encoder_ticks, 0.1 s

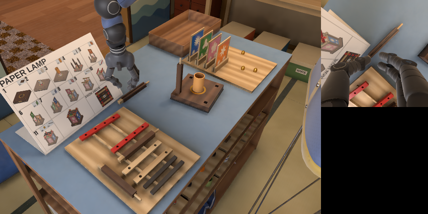R joints 86 29 -115 88 -69 -9 -58, 800 -211 95, 4 -14 -99, -88 -47 3, 19, tips 0 -21 175, 15 21 177, -15 20 177. Torso joints 914. Base. Camera 271 538 797, 32 -66 -68, -90 -44 0
3026,2379,742,3050,1265,1948,1384,19,0,-21,175,15,21,177,-15,20,177,914,0,0,2048

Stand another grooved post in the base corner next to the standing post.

3011,2401,774,3058,1259,1938,1516,25,0,-25,177,15,24,178,-15,24,178,916,0,0,2048
